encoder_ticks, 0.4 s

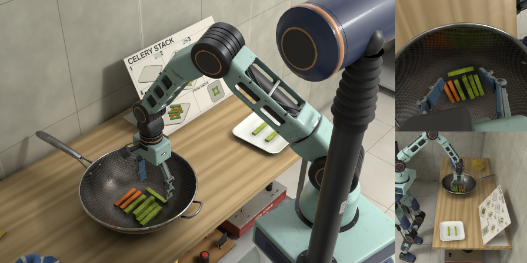R joints -35 47 -12 100 16 35 90, 487 215 60, 0 0 -100, -97 -22 0, 100. Torso joints 413. Base. Camera -525 738 1204, 64 -43 -64, -56 -83 0
1654,2583,1906,3187,2234,2445,3067,100,413,0,0,2048

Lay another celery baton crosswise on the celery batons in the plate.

1656,2590,1908,3186,2237,2438,3066,100,413,0,0,2048
